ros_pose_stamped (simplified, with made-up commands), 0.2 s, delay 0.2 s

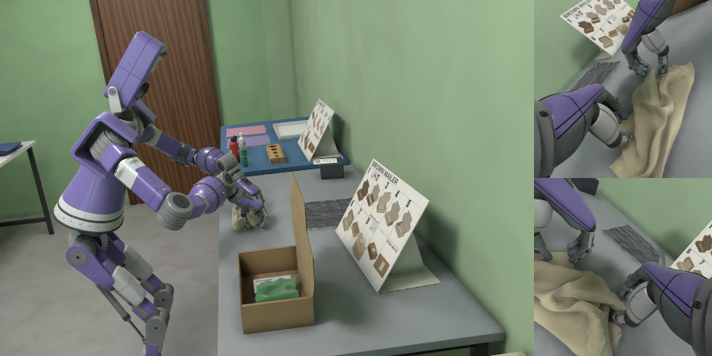R 510 -57 15, 1 0 -100, 99 15 1, 30, tips 15 24 124, 21 69 125, 4 69 126, -13 70 122. L 503 87 15, 1 -1 -100, -82 57 -1, 24, tips 15 -28 124, 21 -66 125, 4 -66 125, -12 -67 121. Base. Camera 492 -1744 779, 5 94 -33, 99 -8 -9
right_pose: {position: {x: 0.5095, y: -0.0570, z: 0.0150}, orientation: {x: 0.652, y: 0.758, z: 0.004, w: 0.004}}
right_gripper: {position: 0.0303}
right_thumb: {thumb_x: 0.0151, thumb_y: 0.0240, thumb_z: 0.1243}
right_index: {index_x: 0.0214, index_y: 0.0690, index_z: 0.1251}
right_middle: {middle_x: 0.0038, middle_y: 0.0695, middle_z: 0.1256}
right_ring: {ring_x: -0.0125, ring_y: 0.0698, ring_z: 0.1216}
left_pose: {position: {x: 0.5030, y: 0.0871, z: 0.0152}, orientation: {x: -0.464, y: 0.886, z: -0.005, w: 0.003}}
left_gripper: {position: 0.0236}
left_thumb: {thumb_x: 0.0152, thumb_y: -0.0275, thumb_z: 0.1241}
left_index: {index_x: 0.0209, index_y: -0.0661, index_z: 0.1249}
left_middle: {middle_x: 0.0040, middle_y: -0.0663, middle_z: 0.1252}
left_ring: {ring_x: -0.0124, ring_y: -0.0665, ring_z: 0.1213}
base: {forward: 0.0000, left: 0.0000, turn_left: 0.000}

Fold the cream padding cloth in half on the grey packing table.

right_pose: {position: {x: 0.5094, y: -0.0571, z: 0.0140}, orientation: {x: 0.652, y: 0.758, z: 0.004, w: 0.004}}
right_gripper: {position: 0.0195}
right_thumb: {thumb_x: 0.0152, thumb_y: 0.0296, thumb_z: 0.1243}
right_index: {index_x: 0.0214, index_y: 0.0633, index_z: 0.1252}
right_middle: {middle_x: 0.0038, middle_y: 0.0617, middle_z: 0.1256}
right_ring: {ring_x: -0.0125, ring_y: 0.0630, ring_z: 0.1216}
left_pose: {position: {x: 0.5030, y: 0.0875, z: 0.0142}, orientation: {x: -0.464, y: 0.886, z: -0.004, w: 0.003}}
left_gripper: {position: 0.0148}
left_thumb: {thumb_x: 0.0152, thumb_y: -0.0323, thumb_z: 0.1242}
left_index: {index_x: 0.0209, index_y: -0.0614, index_z: 0.1250}
left_middle: {middle_x: 0.0040, middle_y: -0.0596, middle_z: 0.1252}
left_ring: {ring_x: -0.0124, ring_y: -0.0609, ring_z: 0.1213}
base: {forward: 0.0000, left: -0.0002, turn_left: 0.000}
